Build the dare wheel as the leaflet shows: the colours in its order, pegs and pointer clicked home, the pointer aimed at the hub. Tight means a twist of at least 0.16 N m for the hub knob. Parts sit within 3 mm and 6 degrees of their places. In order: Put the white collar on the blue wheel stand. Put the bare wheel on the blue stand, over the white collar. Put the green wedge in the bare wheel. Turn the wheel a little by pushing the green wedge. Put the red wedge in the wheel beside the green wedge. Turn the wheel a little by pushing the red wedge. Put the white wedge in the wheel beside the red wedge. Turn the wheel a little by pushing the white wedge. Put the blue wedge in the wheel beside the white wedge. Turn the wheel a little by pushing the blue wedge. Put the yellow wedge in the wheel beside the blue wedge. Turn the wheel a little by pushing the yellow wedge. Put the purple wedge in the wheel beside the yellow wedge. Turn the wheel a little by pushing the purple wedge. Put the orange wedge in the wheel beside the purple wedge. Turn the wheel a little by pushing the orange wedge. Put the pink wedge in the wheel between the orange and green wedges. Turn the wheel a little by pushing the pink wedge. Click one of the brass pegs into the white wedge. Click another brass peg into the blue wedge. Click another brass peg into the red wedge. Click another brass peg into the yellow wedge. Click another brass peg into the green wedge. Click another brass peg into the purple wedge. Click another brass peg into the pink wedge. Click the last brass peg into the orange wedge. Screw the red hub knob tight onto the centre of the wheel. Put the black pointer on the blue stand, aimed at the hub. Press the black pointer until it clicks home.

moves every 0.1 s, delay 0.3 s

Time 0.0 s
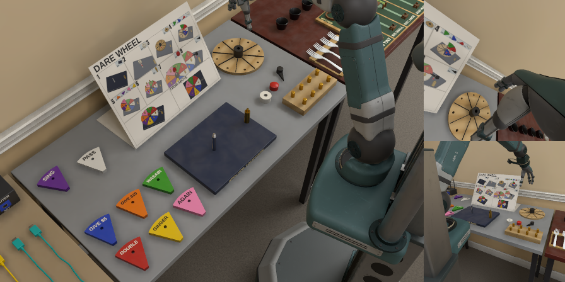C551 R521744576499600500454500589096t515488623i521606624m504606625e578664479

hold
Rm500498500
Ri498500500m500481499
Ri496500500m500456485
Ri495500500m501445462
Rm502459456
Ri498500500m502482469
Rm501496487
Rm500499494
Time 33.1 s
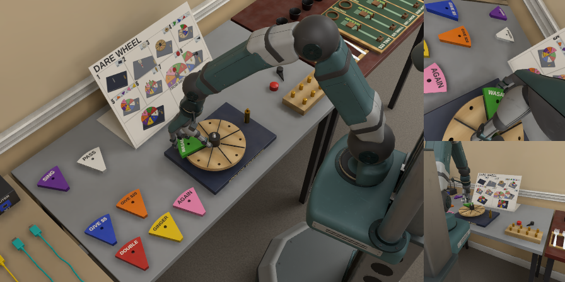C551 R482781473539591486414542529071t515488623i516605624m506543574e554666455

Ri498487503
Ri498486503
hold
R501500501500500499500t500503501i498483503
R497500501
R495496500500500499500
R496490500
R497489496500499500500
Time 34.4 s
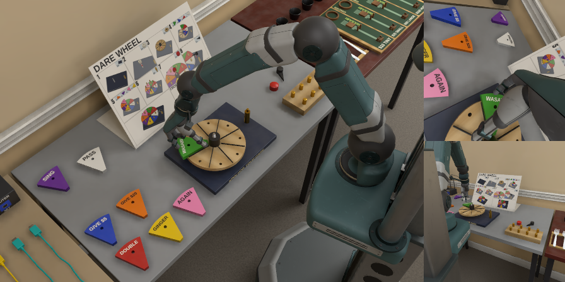C551 R479778468540591488412541525060t515491624i514590627m506543574e553666452

R489506439500486504500
R489506438500486504500i500501500
R489506437500486504500
R489506437499487505500
R489506438499487505500
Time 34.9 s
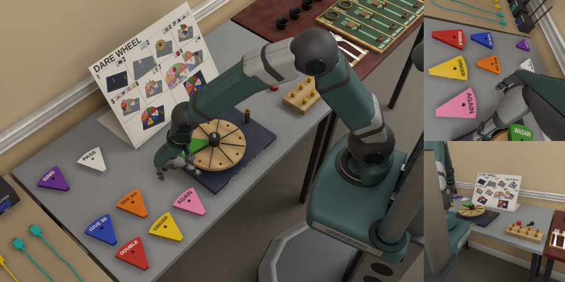C551 R473781439535594499406535502067t515491624i515602625m506543574e550667441

R490506438499487505500
R490506438499488504500
R490506440499489504500
R491505450499491504500
R494503464499494503500
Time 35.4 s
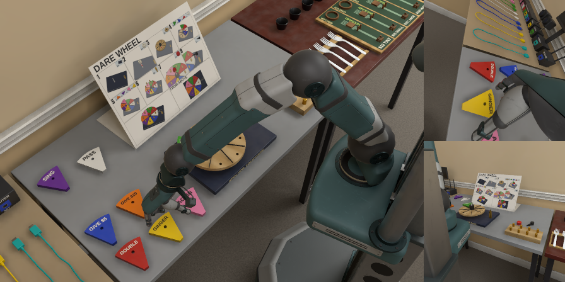C551 R466785407526596506406527478067t515491624i515603625m506543574e545672428

R497501478499497502500
R499501490
hold
hold
hold
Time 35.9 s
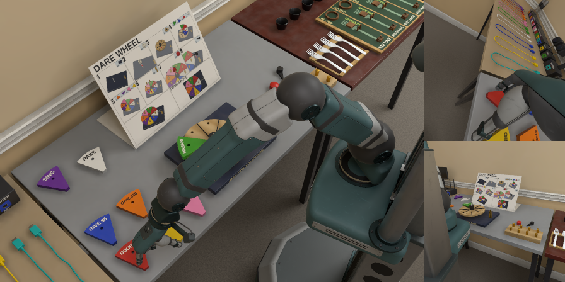C551 R463787387521597508409523466067t515491624i515603625m506543574e543676421

R501505500t500497499i500503499
R501512499
R500519499
R500522500
R500518500
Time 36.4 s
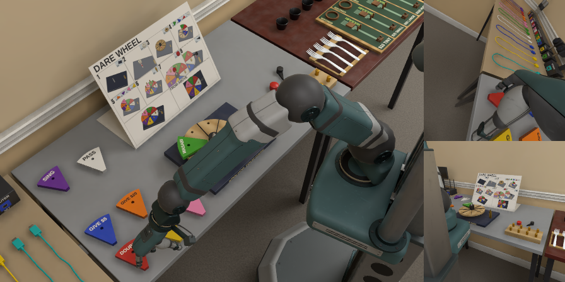C551 R463789387521597508409522466070t515489623i515605624m506543574e542677420

R501512501
R505506505
R510502510500501500500
R514500516500502500500
R516500520500503500500
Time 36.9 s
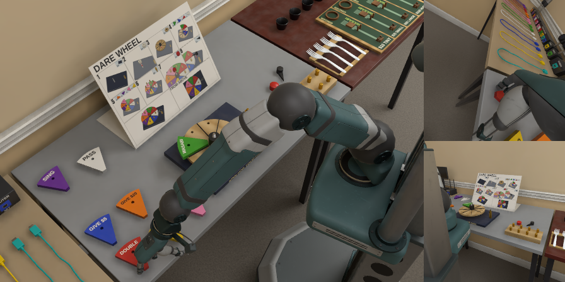C551 R464798388521597508409522466071t515488623i515605624m506543574e539680419

R514500523500504500500
R511500523500504500500
R507499519500503500500
R504499514
R502497506
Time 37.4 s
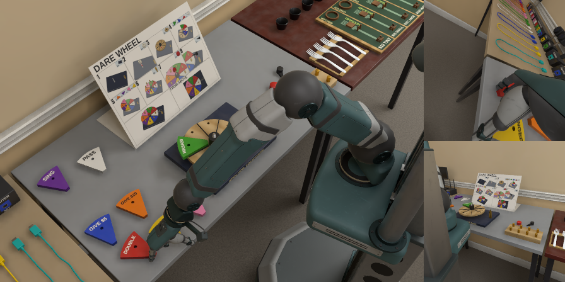C551 R470798397521598506407522471071t515488623i515606624m506543574e542676423

R501494499
R498488498
R493482500499502501500
R480482503497506504500
R467486504495509507500
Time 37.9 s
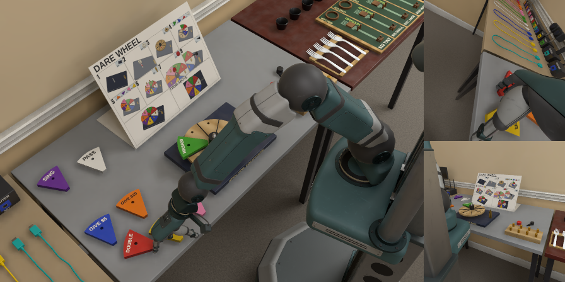C551 R472795401521598506406522473071t515488623i515606624m506543574e545673426

R460490504494510509500
R461492504494510509500
R469494504495508507500
R479496503496505505500
R489499502
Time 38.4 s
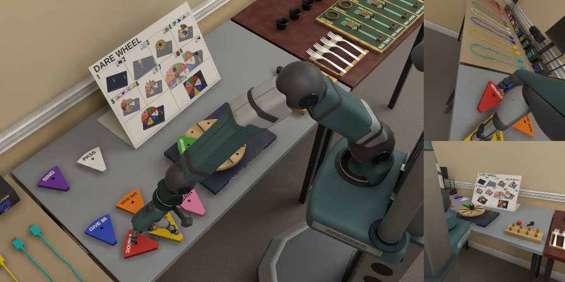C551 R455788402509599495401509486071t515488623i515606624m506543574e542674428

hold
R500500501500500501500
hold
hold
R500507500498503500500
